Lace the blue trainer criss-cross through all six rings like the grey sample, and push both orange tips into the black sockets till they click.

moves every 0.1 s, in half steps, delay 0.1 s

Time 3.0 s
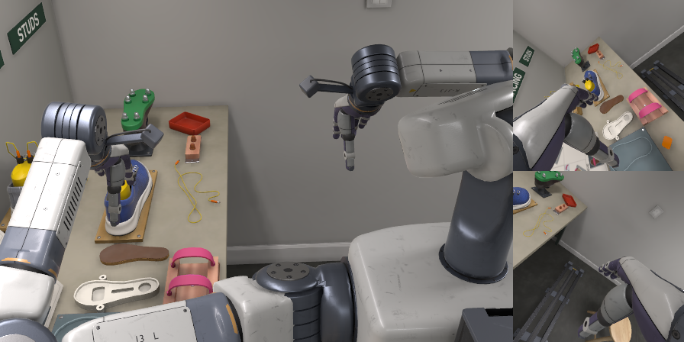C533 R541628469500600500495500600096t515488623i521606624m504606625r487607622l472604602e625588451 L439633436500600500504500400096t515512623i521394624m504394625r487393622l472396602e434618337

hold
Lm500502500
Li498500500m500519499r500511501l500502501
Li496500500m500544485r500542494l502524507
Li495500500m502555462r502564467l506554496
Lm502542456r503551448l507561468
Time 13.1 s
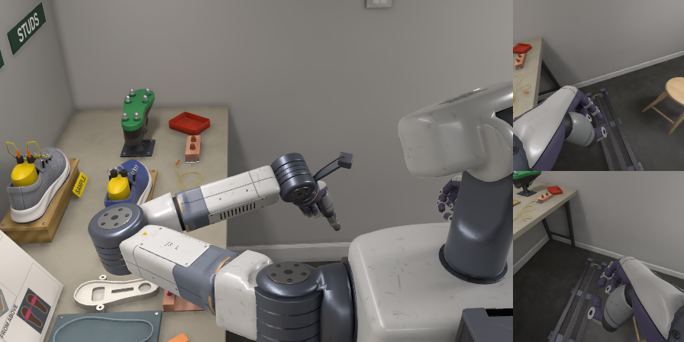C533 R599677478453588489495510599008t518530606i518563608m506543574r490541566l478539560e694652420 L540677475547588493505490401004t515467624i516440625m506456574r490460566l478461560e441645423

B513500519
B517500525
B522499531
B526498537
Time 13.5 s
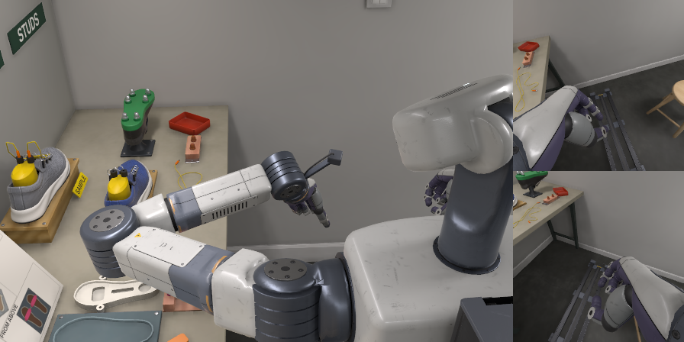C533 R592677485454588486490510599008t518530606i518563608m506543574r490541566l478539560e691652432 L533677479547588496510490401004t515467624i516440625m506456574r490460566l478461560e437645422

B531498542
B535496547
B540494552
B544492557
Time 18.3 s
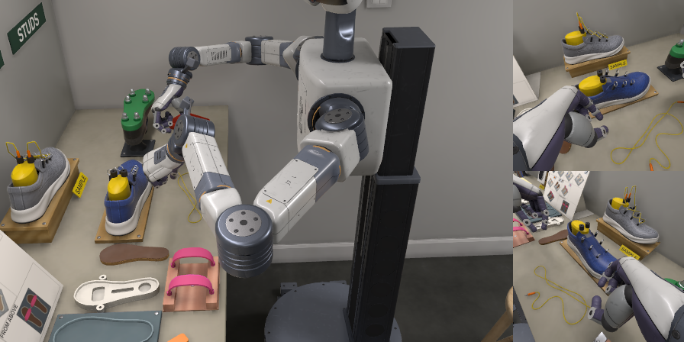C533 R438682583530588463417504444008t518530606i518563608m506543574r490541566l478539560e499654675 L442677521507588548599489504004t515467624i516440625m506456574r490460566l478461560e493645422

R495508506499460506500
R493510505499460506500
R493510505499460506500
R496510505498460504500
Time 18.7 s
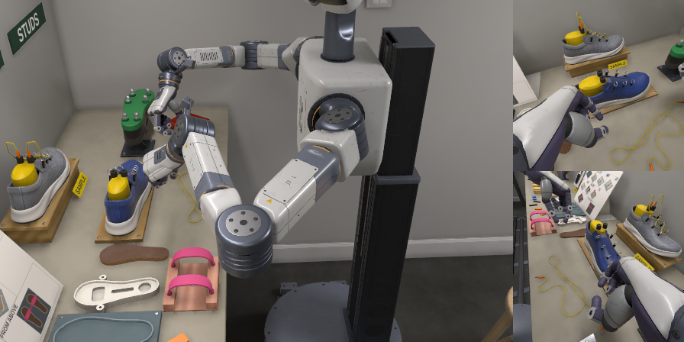C533 R437684585536589471436501423008t518530606i518563608m506543574r490541566l478539560e494657671 L442677521507588547599489504004t515467624i516440625m506456574r490460566l478461560e493645422

R496510505498460504500
R496510505500460503500
R495510506501460504500
R496512505499460506500e469500473
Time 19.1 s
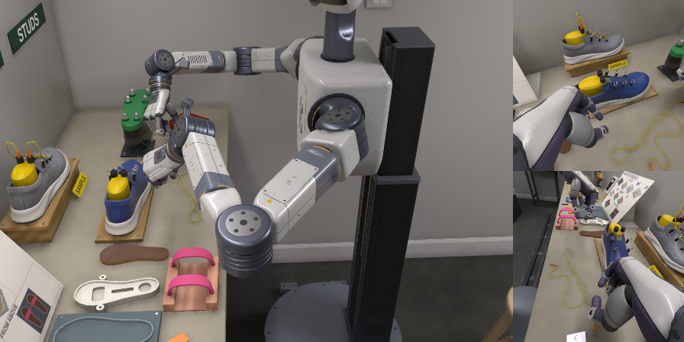C533 R437686586540590481461498408008t518530606i518563608m506543574r490541566l478539560e488660666 L442677521507588547599489504004t515467624i516440625m506456574r490460566l478461560e493645422

R496512505498460504500
R496510505498460504500
R496512505499460506500
R495510503499462506500
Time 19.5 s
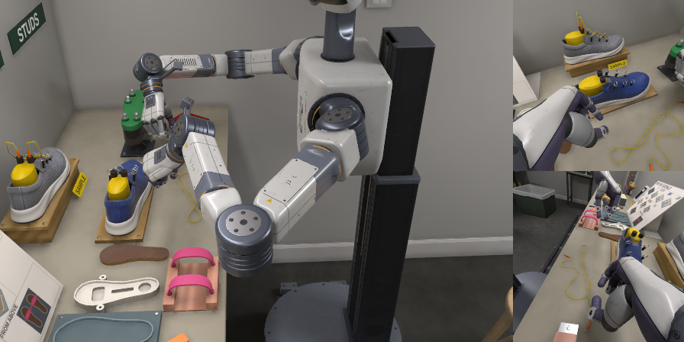C533 R436688588541591493491496400008t518530606i518563608m506543574r490541566l478539560e481661659 L442677521507588547599489504004t515467624i516440625m506456574r490460566l478461560e493645422

R495510503500462503500
R498512504500460503500
R496514505499460506500
R497514507499460506500
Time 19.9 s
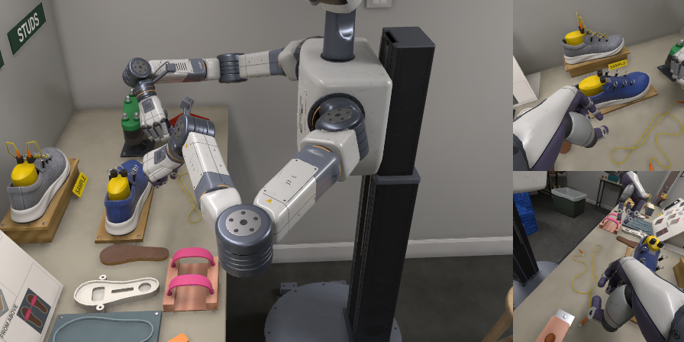C533 R435690589539592502516496401008t518530606i518563608m506543574r490541566l478539560e476661653 L442677521507588547599489504004t515467624i516440625m506456574r490460566l478461560e493645422

R497512507500460503500
R498514504500460503500e477480477
R498514504499462506500e475464486
R497516507499462506500e476460487
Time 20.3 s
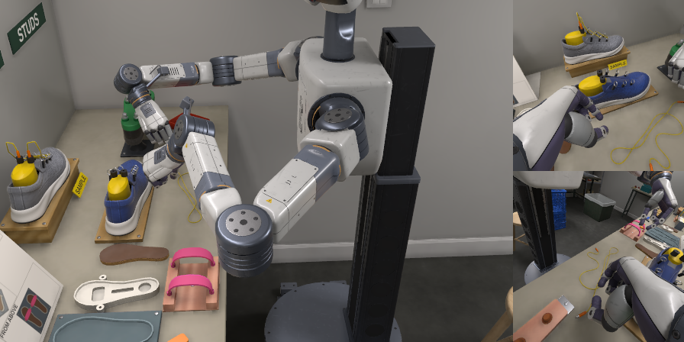C533 R434693591535593512543495410008t518530606i518563608m506543574r490541566l478539560e471660647 L442677521507588547599489504004t515467624i516440625m506456574r490460566l478461560e493645422

R497516507498460504500e478462483
R499518506498460504500e480466482
R498520504498460504500e478464479
R496524505501462504500e479466478
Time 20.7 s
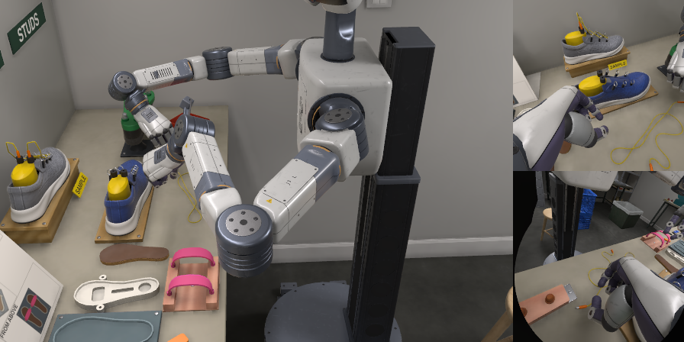C533 R434697592527594519566496425008t518530606i518563608m506543574r490541566l478539560e467652645 L442677521507588547599490504004t515467624i516440625m506456574r490460566l478461560e493645422

R497526507499460506500e483470480
R499534506498460504500e485476479
R499542506498462504500e488486479
R499542506500466503500e491498480
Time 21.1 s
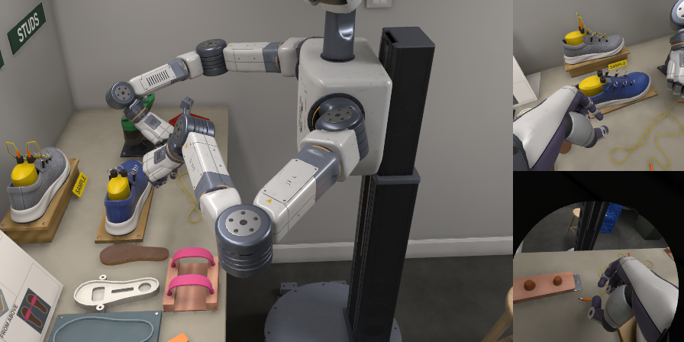C533 R433702594518595525585498447008t518530606i518563608m506543574r490541566l478539560e463646640 L442677521507588548599489504004t515467624i516440625m506456574r490460566l478461560e493645422

R499536506500470503500e493504483
R500524503500482503500
hold
hold
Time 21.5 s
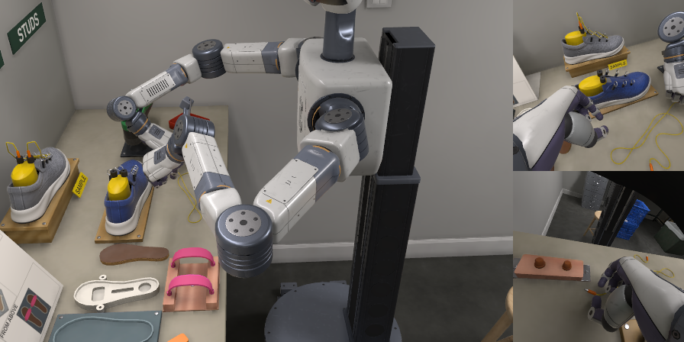C533 R432710595511596527594500465008t518530606i518563608m506543574r490541566l478539560e462647637 L442677521507588548599489504004t515467624i516440625m506456574r490460566l478461560e493645422

hold
R507518500
R514534500
R514538500
R506528498
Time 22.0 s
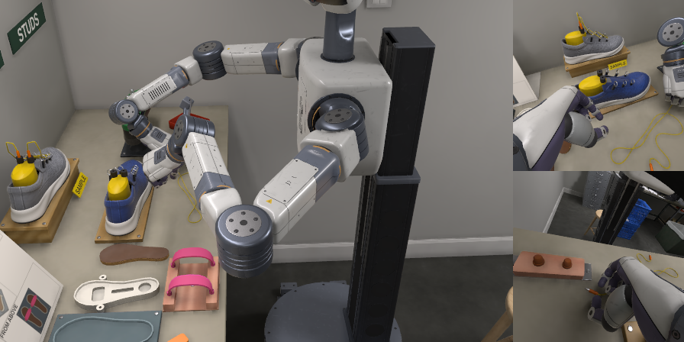C533 R434713595510596527594500465008t518530606i518563608m506543574r490541566l478539560e462648637 L442677521507588548599489504004t515467624i516440625m506456574r490460566l478461560e493645422

R502514499
hold
hold
R500502500t500505500i501495500
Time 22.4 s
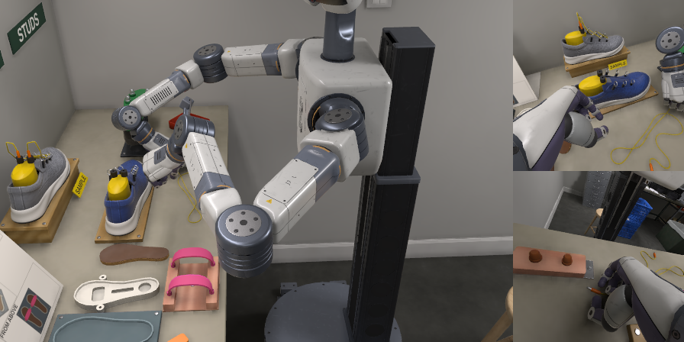C533 R434717594510596527594500465008t518530606i518563608m506543574r490541566l478539560e463650637 L442677521507588548599489504004t515467624i516440625m506456574r490460566l478461560e493645422

R499504498
Ri500495500
Ri500495500
Ri500495500
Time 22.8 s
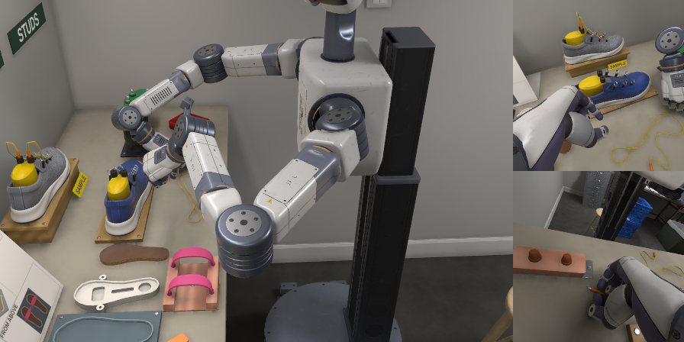C533 R434717594510596527594500465001t518535606i519558608m506543574r490541566l478539560e462650637 L442677521507588548599490504004t515467624i516440625m506456574r490460566l478461560e493645422

Rt499497500i500495500
Ri500495500
Rt500501499i501498499m500500499r500500499l501500499
Rt501506498i501496497m500500497r500500497l501500497
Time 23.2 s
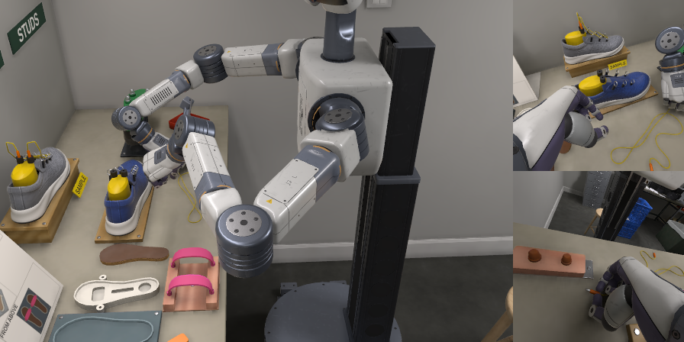C533 R434717594510596527594500465000t518534606i519553608m506543574r490541566l478539560e462650637 L442677521507588548599489504004t515467624i516440625m506456574r490460566l478461560e493645422

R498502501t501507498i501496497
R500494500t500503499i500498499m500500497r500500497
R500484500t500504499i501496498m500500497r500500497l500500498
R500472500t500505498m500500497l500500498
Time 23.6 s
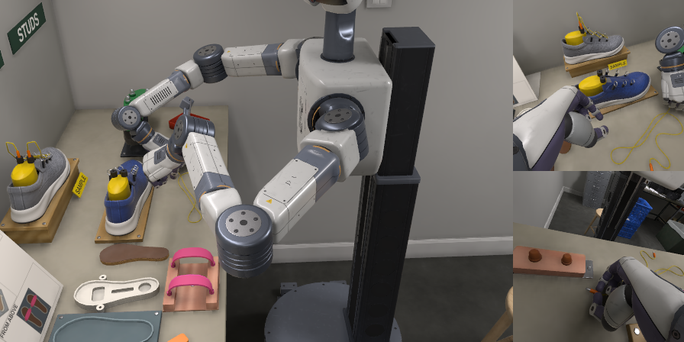C533 R434716594510596527594500465000t518536606i519553607m506543571r490540563l479539557e462650637 L442677521507588548599489504004t515467624i516440625m506456574r490460566l478461560e493645422

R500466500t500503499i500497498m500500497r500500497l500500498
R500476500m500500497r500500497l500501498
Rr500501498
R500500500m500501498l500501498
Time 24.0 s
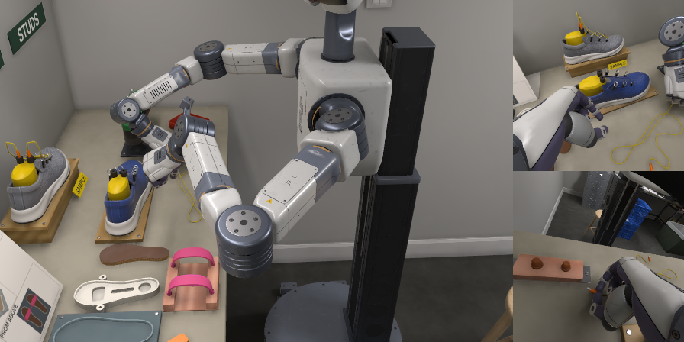C533 R434711594510596527594500465000t518536606i519553607m506543567r490540559l479540554e463648638 L442677521507588548599489504004t515467624i516440625m506456574r490460566l478461560e493645422

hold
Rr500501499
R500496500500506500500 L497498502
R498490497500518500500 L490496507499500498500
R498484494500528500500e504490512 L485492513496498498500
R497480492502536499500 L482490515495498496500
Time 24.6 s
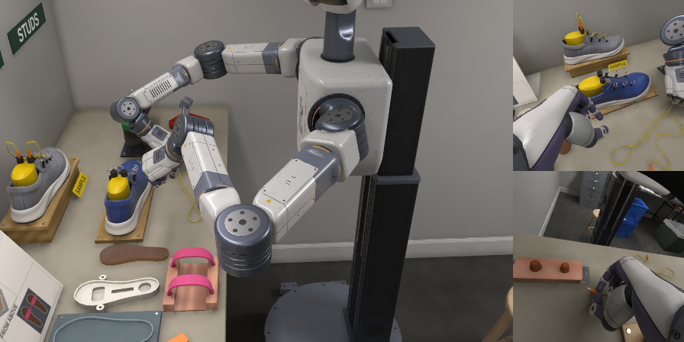C533 R434710594512596527592500460000t518536606i519553607m506544565r490542558l478541553e463648639 L441677521508588547599489504004t515467624i516440625m506456574r490460566l478461560e492645422

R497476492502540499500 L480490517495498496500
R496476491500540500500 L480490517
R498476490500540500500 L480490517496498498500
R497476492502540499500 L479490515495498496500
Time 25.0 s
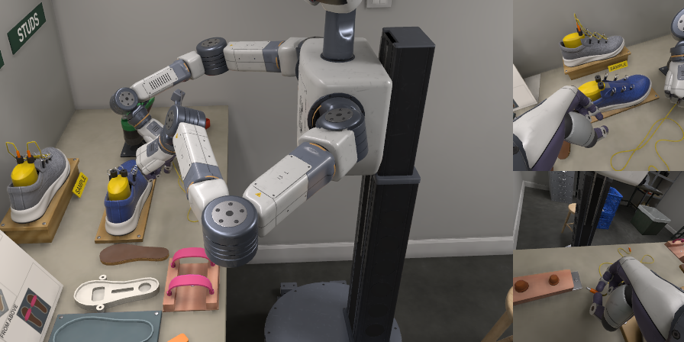C533 R434706592519595523578500437000t518536606i519553607m506544565r490542558l478541553e464646642 L437675525509589545599487506004t515467624i516440625m506456574r490460566l478461560e486644427

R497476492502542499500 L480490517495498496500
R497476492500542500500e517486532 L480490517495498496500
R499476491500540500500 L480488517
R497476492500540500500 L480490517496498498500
